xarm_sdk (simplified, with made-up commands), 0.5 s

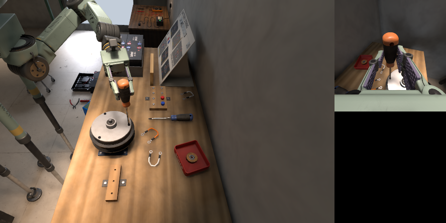R 622 -318 258, 17 -93 -32, -98 -18 0, 32. Camera 649 -766 636, 18 66 -73, 98 -19 7
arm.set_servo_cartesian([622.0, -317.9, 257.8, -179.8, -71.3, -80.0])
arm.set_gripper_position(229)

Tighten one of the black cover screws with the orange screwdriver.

arm.set_servo_cartesian([623.1, -317.4, 257.9, -179.6, -70.9, -83.1])
arm.set_gripper_position(2)
